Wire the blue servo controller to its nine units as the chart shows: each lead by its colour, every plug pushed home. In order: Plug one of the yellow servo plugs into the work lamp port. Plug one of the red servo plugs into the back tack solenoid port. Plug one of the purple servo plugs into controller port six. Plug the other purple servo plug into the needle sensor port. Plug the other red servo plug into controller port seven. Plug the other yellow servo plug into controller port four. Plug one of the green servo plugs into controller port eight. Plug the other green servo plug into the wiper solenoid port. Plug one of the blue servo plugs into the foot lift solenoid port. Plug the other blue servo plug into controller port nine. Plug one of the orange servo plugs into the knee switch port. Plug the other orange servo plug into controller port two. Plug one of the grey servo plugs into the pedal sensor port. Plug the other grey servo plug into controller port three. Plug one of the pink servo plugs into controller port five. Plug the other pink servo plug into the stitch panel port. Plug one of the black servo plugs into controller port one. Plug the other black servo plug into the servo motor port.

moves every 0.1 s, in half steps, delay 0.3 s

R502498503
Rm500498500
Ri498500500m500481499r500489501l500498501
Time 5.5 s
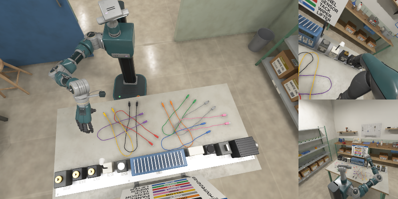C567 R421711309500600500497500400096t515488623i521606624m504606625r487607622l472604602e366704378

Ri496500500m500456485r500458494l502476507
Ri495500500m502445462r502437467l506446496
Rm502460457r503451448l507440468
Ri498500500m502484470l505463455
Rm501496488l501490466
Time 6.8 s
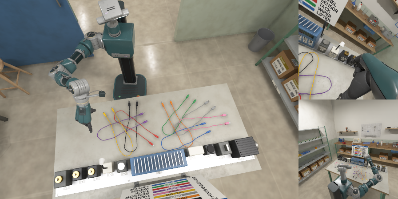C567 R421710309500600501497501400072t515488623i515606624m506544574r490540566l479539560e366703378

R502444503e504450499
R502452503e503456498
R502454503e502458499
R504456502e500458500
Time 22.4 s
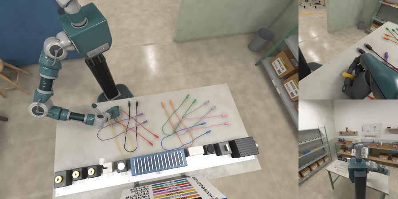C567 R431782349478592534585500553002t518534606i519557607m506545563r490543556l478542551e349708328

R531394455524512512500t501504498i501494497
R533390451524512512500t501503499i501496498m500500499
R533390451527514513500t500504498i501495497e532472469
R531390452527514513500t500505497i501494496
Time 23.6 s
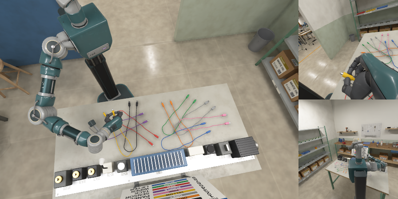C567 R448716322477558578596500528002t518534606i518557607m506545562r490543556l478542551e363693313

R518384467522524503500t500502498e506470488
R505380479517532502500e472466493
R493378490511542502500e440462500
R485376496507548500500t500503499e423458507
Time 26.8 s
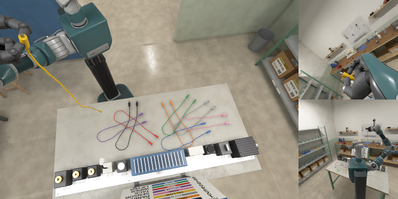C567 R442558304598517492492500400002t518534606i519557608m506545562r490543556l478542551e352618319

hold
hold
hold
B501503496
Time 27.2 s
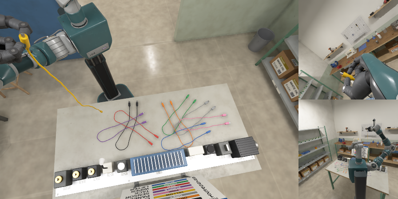C567 R442558304598517493492500400002t518534606i519557608m506545562r490543556l478542551e353618319

B505510487
B510519475
B515528463
B519537453
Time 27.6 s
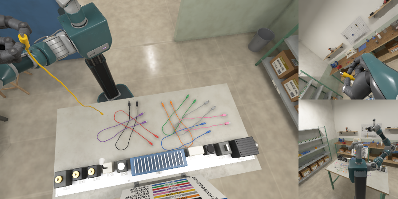C567 R441558304598517492492500400002t518534606i519557608m506545562r490543556l478542551e353618319

B523544443
B527550434
B530554427
B532558422
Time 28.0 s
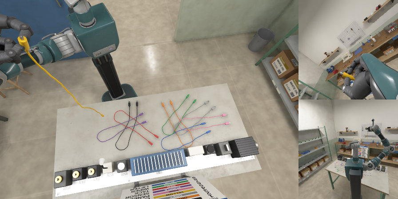C567 R442558303597517481481500402002t518534606i519557608m506545562r490543556l478542551e355618326

B533560420
B534561418
B534560419
B534558421
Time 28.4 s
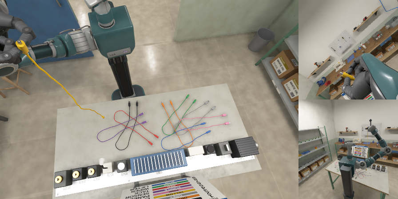C567 R442558300590517461460500408002t518534606i519557608m506545562r490543556l478542551e361618340

B531555426
B528551432
B524546439
B521539448
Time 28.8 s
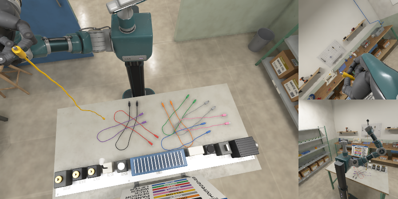C567 R441558296579517441440500420002t518534606i519557608m506545562r490543556l478542551e371618355

B516531459
B511522471
B506513482
hold
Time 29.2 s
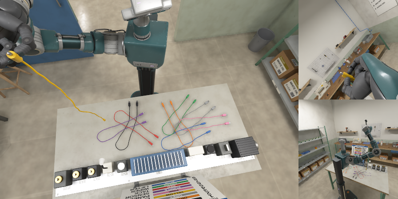C567 R439558294568517429427500431002t518534606i519557608m506545562r490543556l478542551e381619364

hold
hold
hold
hold
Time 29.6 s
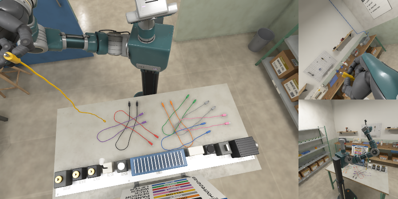C567 R438558294564517426424500435002t518534606i519557608m506545562r490543556l478542551e385619367

R508498501
hold
hold
hold
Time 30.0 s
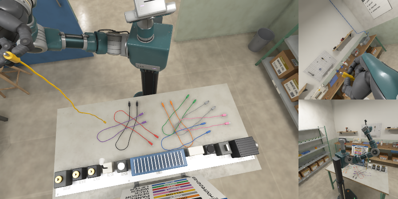C567 R438558294565517426425500434002t518534606i519557608m506545562r490543556l478542551e385618367

hold
R504500502
hold
hold
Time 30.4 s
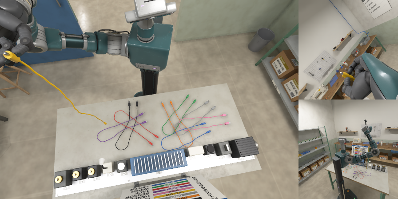C567 R438558294565517426424500434002t518534606i519557608m506545562r490543556l478542551e385618367

hold
hold
hold
hold
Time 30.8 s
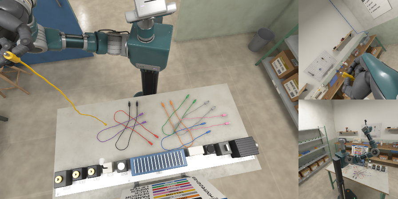C567 R438558294565517426424500434002t518534606i519557608m506545562r490543556l478542551e385618367

hold
hold
hold
hold
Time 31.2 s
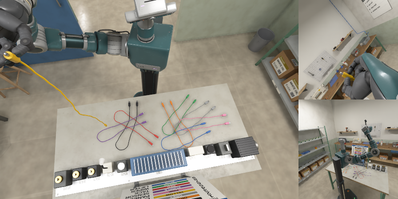C567 R438558294565517426424500434002t518534606i519557608m506545562r490543556l478542551e385618367

hold
R489514508505502504500
R472530516510504510500
R449546525516506515500
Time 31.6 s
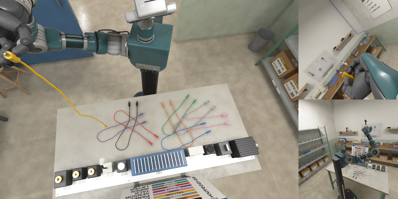C567 R438558294565517426424500434002t518534606i519557608m506545562r490543556l478542551e385618367

R435558530523508518500
R426568535527510520500i501495497
R425574536528510521500t500503498i501494496
R423578534528510521500t500505498i501493496
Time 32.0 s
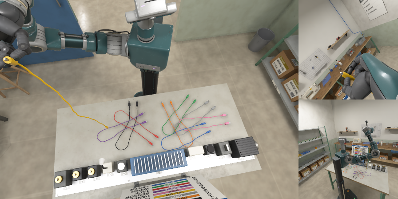C567 R430566297560528425422499437002t518534606i519557608m506545562r490543556l478542551e382621370

R422578533528510521500t500506497i502492495e477534549
R422578533531510522500t500507497i502491495
R423578534530510520500t500508496i502490494
R425584530532510519500
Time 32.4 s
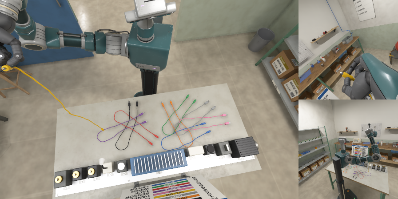C567 R413582304549551429418500443002t518534606i519557608m506545562r490543556l478542551e377628378

R433590524532510519500t500510495i501488493
R456600508529510516500
R480608490526510515500
R497612475522510513500t501509496i502490494
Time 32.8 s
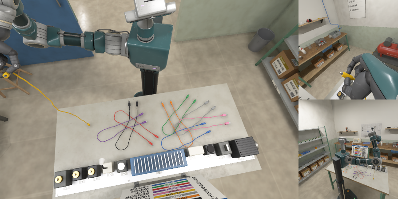C567 R395601311536571440414500449001t518534606i521556608m506545562r490543556l478542551e373635387

R506612471521508512500t501507497i502491495
R509614468520508510500i501492495e497520512
R511612467520508510500t500505498i499493496
R512612469519508508500i500494496
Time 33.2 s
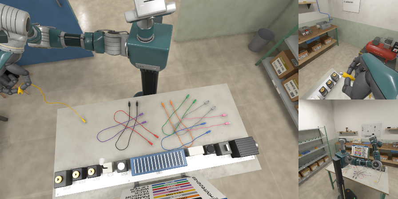C567 R390624309525584451411500455001t518534606i520556608m506545562r490543556l478542551e371643392

R513612468519508508500t501504499
R512612466519508508500
R513612468519508508500
R516614468518508507500t500505498
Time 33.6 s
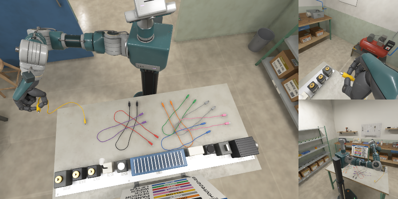C567 R392648302516591463409500460002t518534606i519556608m506545562r490543556l478542551e370647392

R517612470516508505500i501495497
R522612476514508505500e503510468
R528612481508508504500
R537610490501508502500i501494497
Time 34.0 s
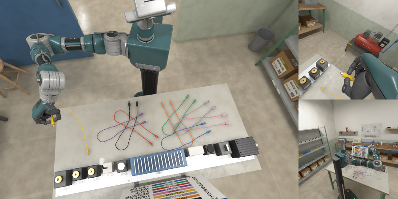C567 R394673295510596475406500465002t518534607i519556608m506545562r490543556l478542551e370650385

R544612495496508498500
R546612498493508498500
R547610500492506499500
R548610501492506499500e509536468
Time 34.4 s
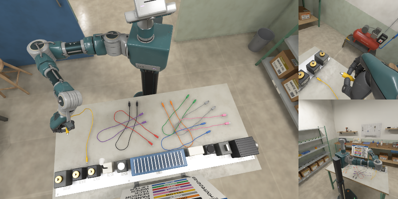C567 R399696292506597479404500470002t518534607i519556608m506545562r490543556l478542551e372653377

R548610501490508497500e513536463
R550610500490508497500e516540458
R547610500490508497500i501494496
R547610500492506499500
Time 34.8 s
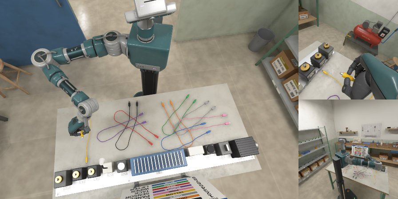C567 R409720291507596473403500475002t518534607i519556608m506545562r490543556l478542551e373661371

R547610500492506499500t500506497
R548608497492508499500t500507496i501493495e537562455
R545608494492508499500t500508496i502492495e542562456
R540600483492506499500t500509496i502490494e543570468
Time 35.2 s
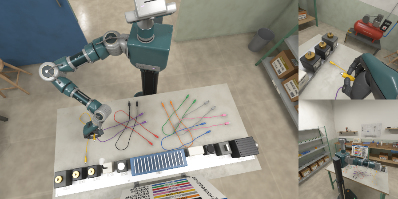C567 R418743291507594466402500480002t518534607i519556608m506545562r490543556l478542551e378671361

R531588472t500510495i502489493e540580487
R519568466497502500500t501511495e536570495
R511552464
R506534468
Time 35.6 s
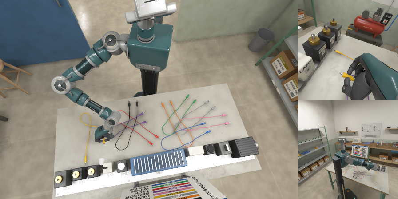C567 R427765287506592461401500485002t518534606i518556608m506545562r490543556l478542551e387685352

R506522478
R504510489
Rt500507497i501492495
Rt500504498i501494496
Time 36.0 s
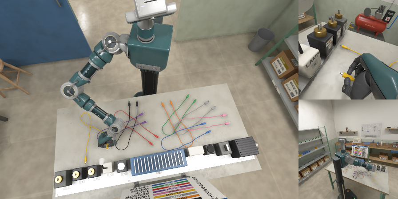C567 R429775280506592460401500485002t518534606i519556608m506545562r490543556l478542551e394696350

hold
hold
hold
R498498501
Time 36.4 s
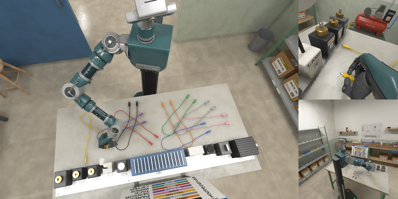C567 R429776279506592460401500485002t518534606i518556608m506545562r490543556l478542551e395697349

hold
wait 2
R516506491
R531512482498500501500
R541520477
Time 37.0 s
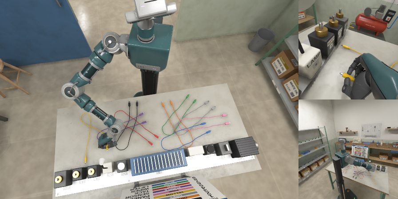C567 R429776279506592460401500485002t518534606i518556608m506545562r490543556l478542551e395696349

R536524481
R522526489
R507522500
R501514504
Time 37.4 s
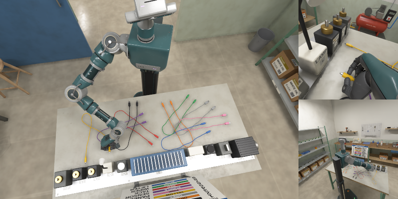C567 R433779276506591460401500485002t518534606i518556608m506545562r490543556l478542551e399699346

hold
hold
R503498500
hold
